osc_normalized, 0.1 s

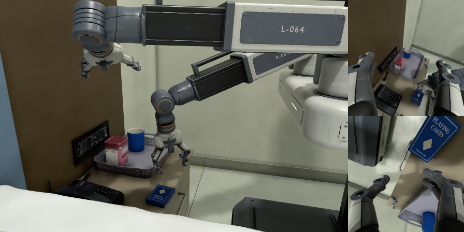R 499 31 85, -6 -21 -98, 89 43 -15, 71, tips 0 -44 146, 12 44 147, -12 43 147. L 648 142 425, 32 -84 -45, -92 -38 6, 126, tips 0 75 145, 12 -74 147, -12 -74 147. Camera 280 801 507, 25 -92 -29, -96 -27 0

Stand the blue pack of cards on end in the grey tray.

[0.028, 0.134, -0.027, -0.038, -0.050, -0.181, -0.12, 0.000, 0.000, 0.000, 0.000, 0.000, 0.000, 0.000, 0.000, 0.000, 0.000, 0.000, 0.000, 0.000, 0.000, 0.000, -1.00, 0.000, 0.000, 0.000, 0.000, 0.000, 0.000, 0.000, 0.000, 0.000]
